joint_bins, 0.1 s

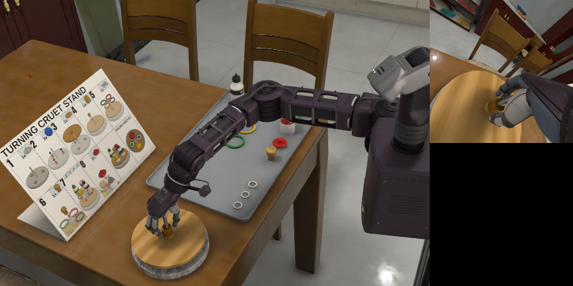R joints 89 17 -95 76 78 -50 21, 593 62 871, 0 0 -100, 72 69 0, 33, tips 12 17 105, 20 61 106, 5 62 106, -8 34 54, -18 32 48. Torso joints 569. Base. Camera 196 894 1901, 22 -73 -65, -97 -21 -9

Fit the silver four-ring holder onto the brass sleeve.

132 129 131 129 131 123 127 112 128 127 128 127 130 128 128 129 128 128 128 128 128 128 128 128 128 128 128
